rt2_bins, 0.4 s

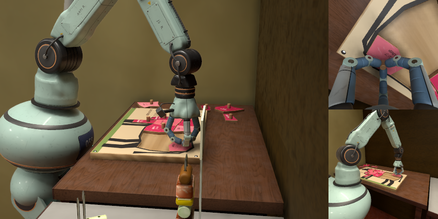R 417 -152 26, -1 1 -100, -26 96 1, 10, tips 0 -13 132, 11 6 132, -11 7 132. Base. Camera 524 -1312 424, -14 96 -24, 99 14 0

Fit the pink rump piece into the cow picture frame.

0 128 128 128 128 128 128 204 128 122 129 135 132 128 122 132 128 128 128 128
